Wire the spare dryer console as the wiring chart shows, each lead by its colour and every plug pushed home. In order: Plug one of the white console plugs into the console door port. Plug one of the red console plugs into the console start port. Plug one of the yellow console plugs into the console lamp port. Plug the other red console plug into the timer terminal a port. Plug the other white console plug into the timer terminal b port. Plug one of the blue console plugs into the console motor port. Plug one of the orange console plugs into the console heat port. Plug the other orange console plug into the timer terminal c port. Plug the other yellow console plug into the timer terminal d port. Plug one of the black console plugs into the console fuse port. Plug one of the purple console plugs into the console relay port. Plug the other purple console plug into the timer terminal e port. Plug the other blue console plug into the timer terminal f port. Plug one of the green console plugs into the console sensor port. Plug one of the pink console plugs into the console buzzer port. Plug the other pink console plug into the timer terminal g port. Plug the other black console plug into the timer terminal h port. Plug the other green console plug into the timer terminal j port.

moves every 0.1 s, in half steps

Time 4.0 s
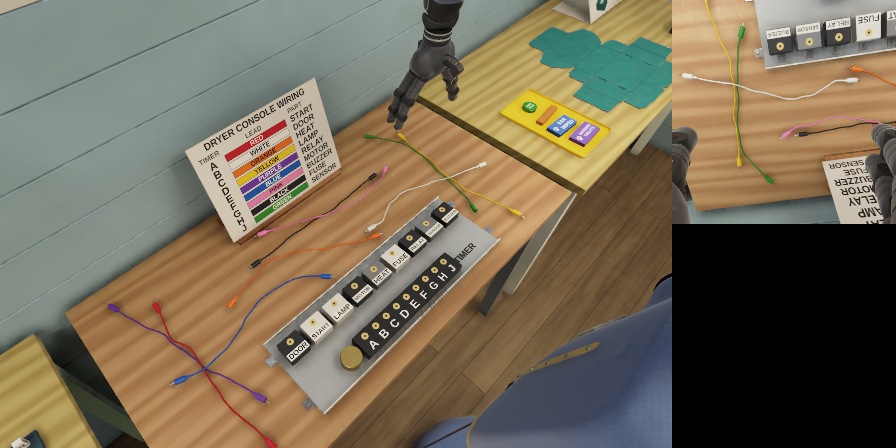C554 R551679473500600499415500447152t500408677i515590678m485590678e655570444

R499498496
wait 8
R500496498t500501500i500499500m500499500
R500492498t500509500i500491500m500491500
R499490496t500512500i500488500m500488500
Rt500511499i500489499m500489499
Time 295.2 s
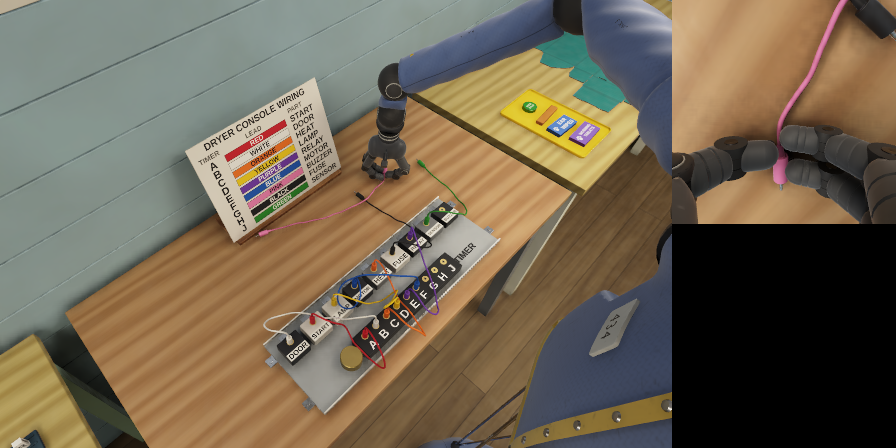C554 R532759489500600508403498523003t500484658i515506659m485512660e619609463

hold
hold
hold
R502496498
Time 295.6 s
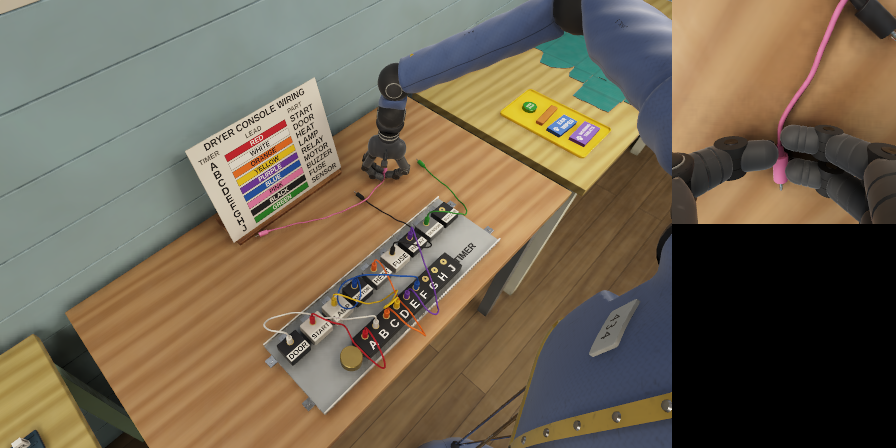C554 R532759489500600508403498523003t500484658i515506660m485512661e619609463

hold
hold
R500494498
R500480498
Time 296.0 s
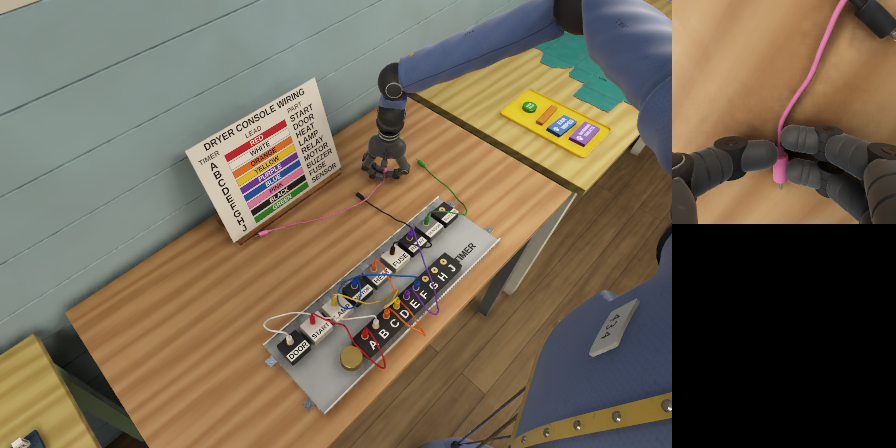C554 R532759489500600508403498523003t500484658i515506660m485512661e619609463

R502460498e504486501
R502432498498502502500e521472502
R502408498495504505500e535464501
R500384498484506513500t500503499i500498499e560464496
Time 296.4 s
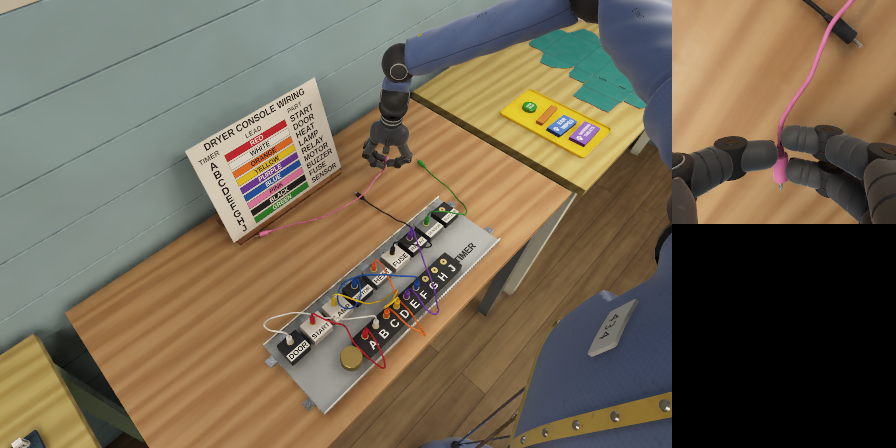C554 R532744489496600505403495525003t500484658i515506660m485512661e625603463

R500364500476510521500t500504499i500497499m500495498e576462493
R506356499469514527500t500504498i500497498m500494497e589462486
R512360489463516530500i500497499m500495498
R532378465455518532500m500495497
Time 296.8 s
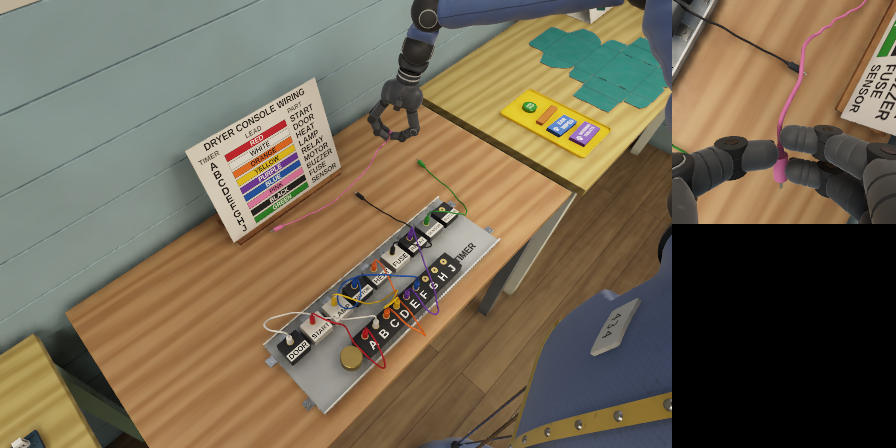C554 R533715487476596484409483538003t500484659i515506660m485512661e645595460

R553408438452518532500t500505498i500497498m500494497
R569442420448518535500
R580468412446516536500i500496498m500493497
R584480409442516534500t500506497i500496498
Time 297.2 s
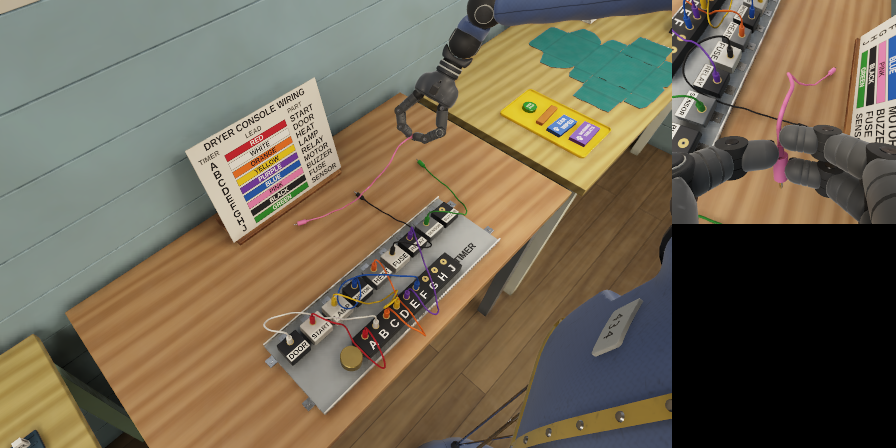C554 R547704470452576457419480556002t500484659i515505660m485512661e672593450

R584484409441514532500
R584492413441512530500
R581500416445510530500e556502466
R564518436454508524500
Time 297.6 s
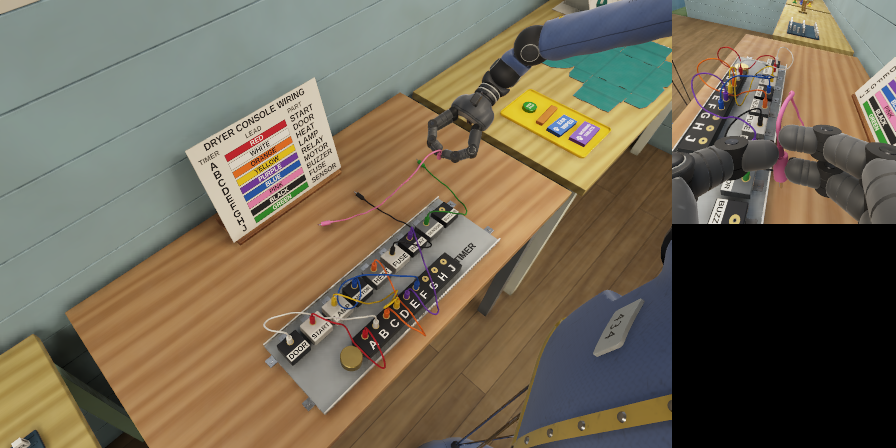C554 R563702452435544438428490569002t500484659i515505660m485512661e689591440

R545536458465504517500
R535550470470502514500
R526542476476502511500
R515524485487502507500
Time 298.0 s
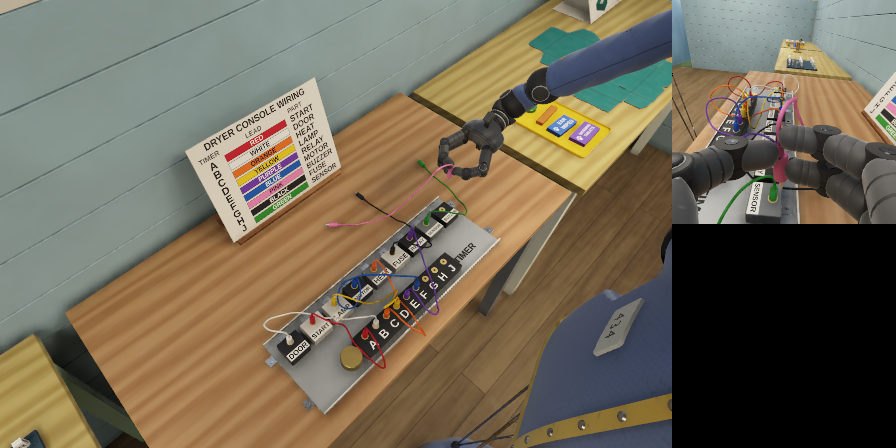C554 R569711447431525433430497571002t500484659i515505660m485512661e686594442

R507508493495502503500
R503502495
R501504496498500502500
R502504498498500502500
